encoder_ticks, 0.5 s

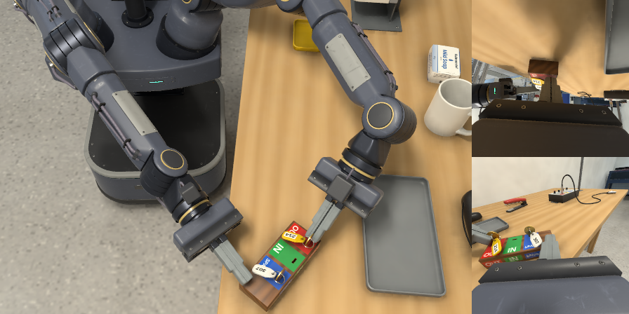R joints -31 87 0 25 44 2 118, 774 268 42, 77 60 -20, 61 -79 0, 0. L joints 29 51 15 38 16 66 -74, 705 392 49, 55 -50 -67, 67 74 0, 1. Torso joints 278. Camera 1036 247 784, -55 2 -83, 2 100 0
1698,3036,2051,2329,2544,2075,3394,0,2383,2623,2217,2483,2224,2800,1207,1,278

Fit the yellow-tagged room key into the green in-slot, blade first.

1698,3035,2046,2333,2545,2076,3398,0,2364,2617,2212,2433,2216,2845,1238,0,278
